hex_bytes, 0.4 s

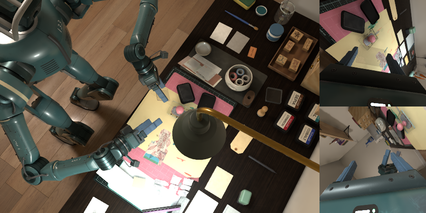R -9 1104 355, 76 9 65, -34 90 27, 99. L 30 1182 507, 51 76 -40, 10 -51 -85, 82. Base. Camera 1312, 1 94 35, 100 -1 0

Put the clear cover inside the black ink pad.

79781C8FD80080080018889493770859F70A572470800800800
